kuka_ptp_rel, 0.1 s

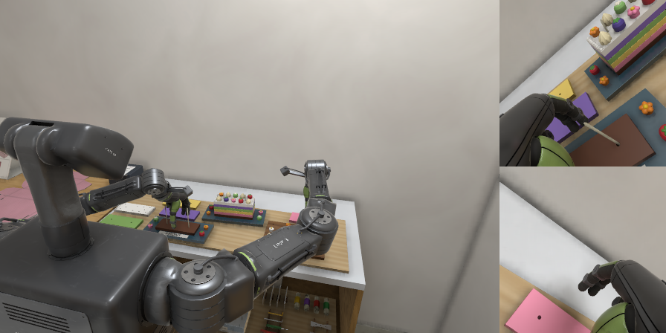R joints 86 38 -77 46 74 -59 10, 701 -374 931, 0 0 -100, 100 -4 0, 75, tips 15 2 124, 24 91 125, 6 94 125, -10 40 66, -22 39 59. L joints 68 26 -64 108 40 -97 65, 514 64 920, 0 0 -100, -100 2 0, 69, tips 15 -5 125, 24 -89 126, 7 -89 126, -10 -40 66, -22 -39 59. Torso joints 363. Base. Camera -303 -392 1536, 88 22 -42, 24 -97 1

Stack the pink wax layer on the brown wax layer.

R: PTP_REL {A1 -0.96, A2 -0.43, A3 -0.31, A4 0.22, A5 -1.28, A6 1.03, A7 2.23}
R: GRIP(73.1)
R: SET_thumb({thumb_x 0.1, thumb_y 4.1, thumb_z 0.2})
R: SET_index({index_x -0.1, index_y -3.1, index_z 0.0})
R: SET_middle({middle_x -0.1, middle_y -3.1, middle_z 0.1})
L: PTP_REL {A1 1.81, A2 0.40, A3 1.58, A4 -1.73, A5 1.88, A6 -0.30, A7 -2.28}
L: GRIP(69.1)
